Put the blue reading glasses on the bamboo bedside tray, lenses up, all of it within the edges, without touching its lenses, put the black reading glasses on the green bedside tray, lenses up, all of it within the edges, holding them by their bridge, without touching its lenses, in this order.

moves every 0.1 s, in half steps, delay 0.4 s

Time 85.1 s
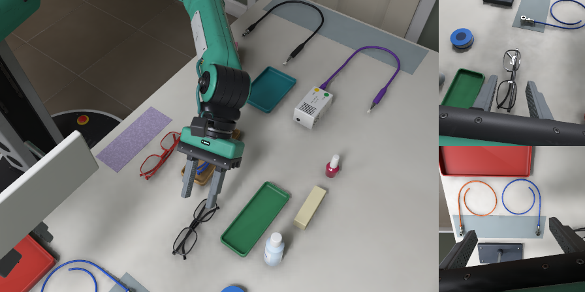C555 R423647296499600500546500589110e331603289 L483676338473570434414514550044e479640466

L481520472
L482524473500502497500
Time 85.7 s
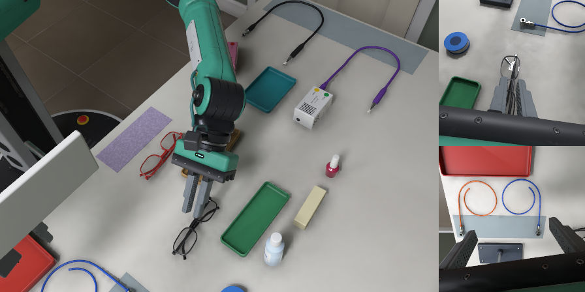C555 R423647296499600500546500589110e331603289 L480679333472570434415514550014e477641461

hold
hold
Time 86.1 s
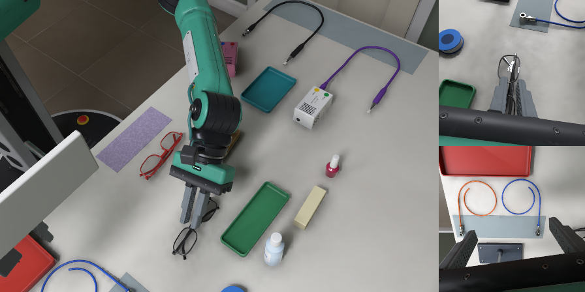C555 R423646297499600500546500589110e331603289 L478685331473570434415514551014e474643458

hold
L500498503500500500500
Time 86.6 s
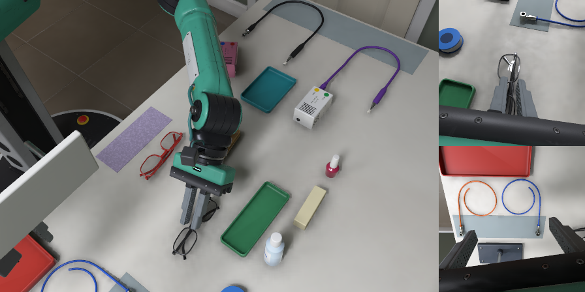C555 R423646297499600500546500589110e331603289 L478685331472570434415514551012e474644458

L500498503
hold
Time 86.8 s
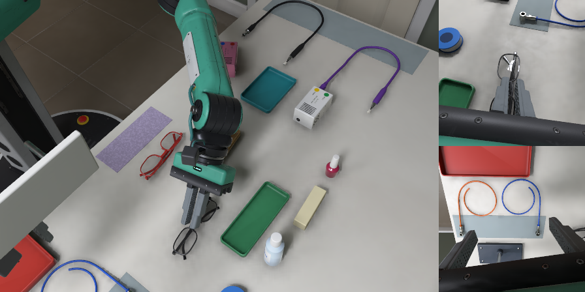C555 R423646297499600500546500589110e331603289 L478685331472570434415514551010e474644458

hold
hold
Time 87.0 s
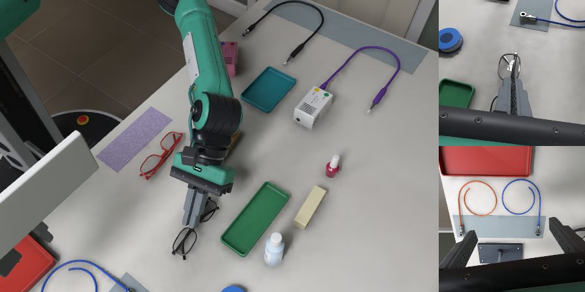C555 R423646297499600500546500589110e331603289 L478685331472570434415514551004e474644458

L503482503500500500506
L508466503
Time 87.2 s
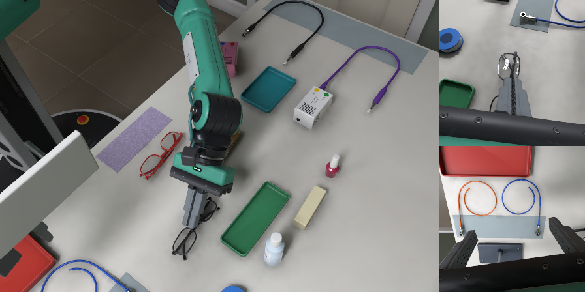C555 R423646297499600500546500589110e331603289 L478685331472570434415514551003e474644458

L528450508499504498500
L553446512497508497500
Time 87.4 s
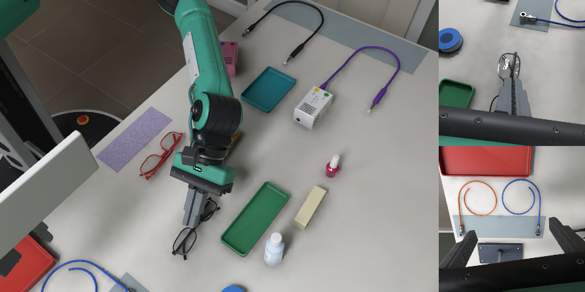C555 R423646297499600500546500589110e331603289 L478685331472570434415514551003e474644458

L577458515496512495500
L588478516496514495500
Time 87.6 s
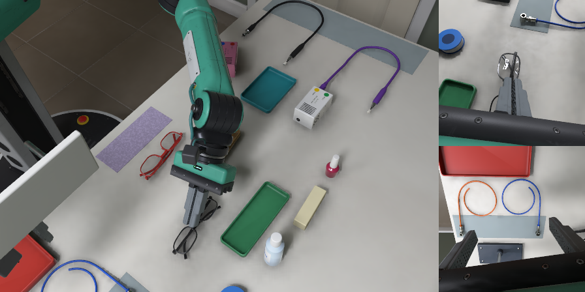C555 R423647297499600500546500589110e331603289 L479683331472570434415514551003e474643458

L588498516497512497500
L577514515499508496500
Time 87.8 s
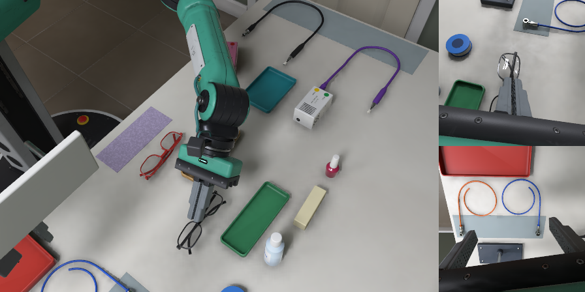C555 R423646297499600500546500589110e331603289 L483678332471570434416515552003e475641458

L550524512499504496500
L526524509
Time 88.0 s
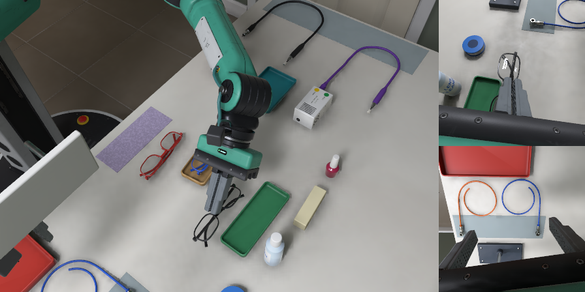C555 R423646297499600500546500589110e331603289 L492674333469570435419517556003e476637457

L511514506
L502504506500500500500
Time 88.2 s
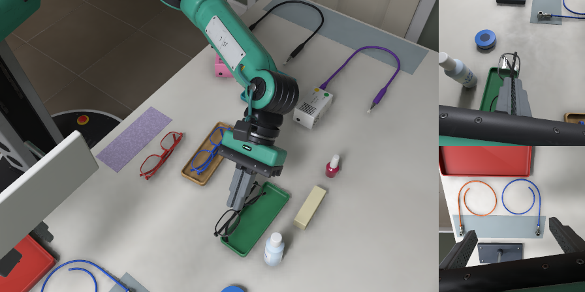C555 R423646297499600500546500589110e331603289 L502675335467569436422518560003e475634452

L498498504
hold
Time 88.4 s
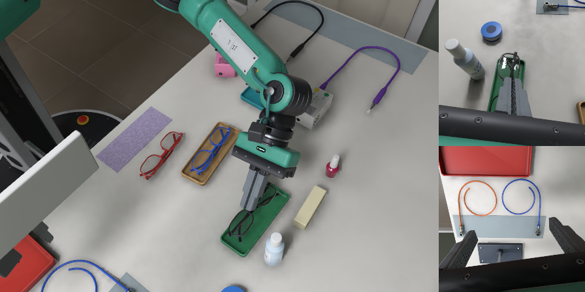C555 R423647296499600500546500589110e331603289 L507678335467569436423519561003e473633448

L495498504
L495506504
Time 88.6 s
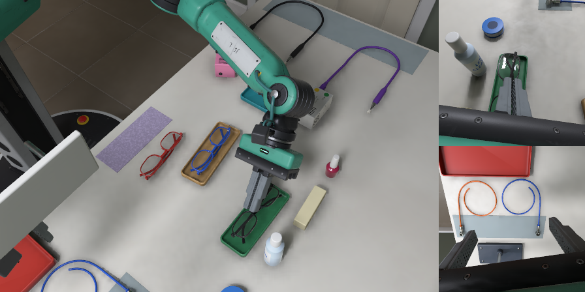C555 R423646297499600500546500589110e331603289 L508679336467569436423519560003e472633447

L498514504
L498514504
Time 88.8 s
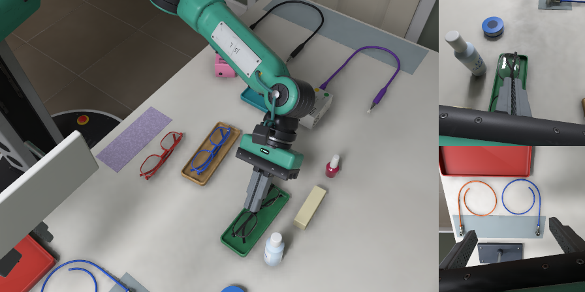C555 R423646297499600500546500589110e331603289 L508679336467569436423519561003e472633447

L498512504
L497508505
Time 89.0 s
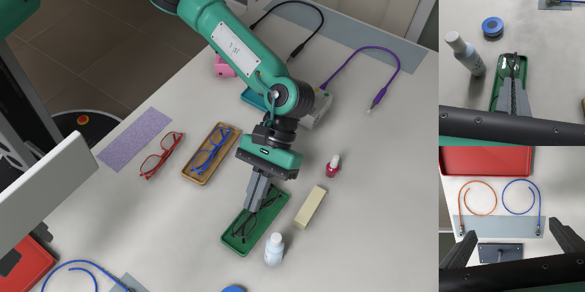C555 R423646297499600500546500589110e331603289 L508680336467569436423519561003e472633447

L497504505
hold
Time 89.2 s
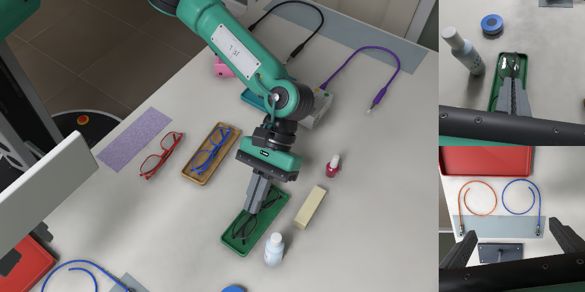C555 R423646297499600500546500589110e331603289 L508682336467569436423519561003e471633446

hold
hold
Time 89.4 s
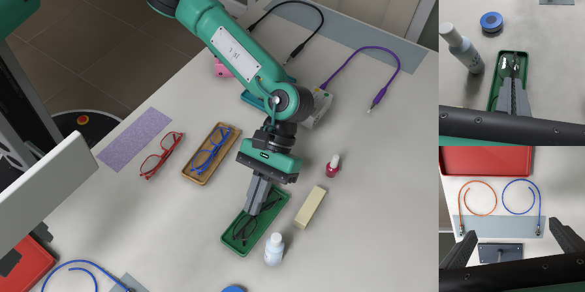C555 R423646296499600500546500589110e331603289 L508683336467569436423519561003e470634445

hold
hold
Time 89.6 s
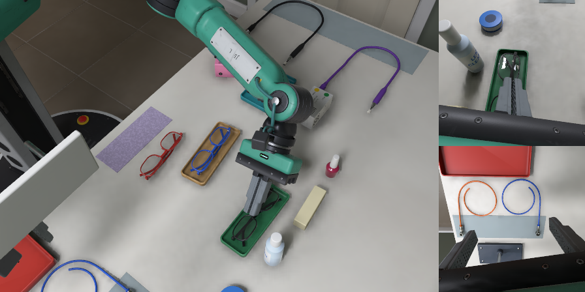C555 R423646297499600500546500589110e331603289 L508684336467569436423519561003e470634445

L497496505
L495496507
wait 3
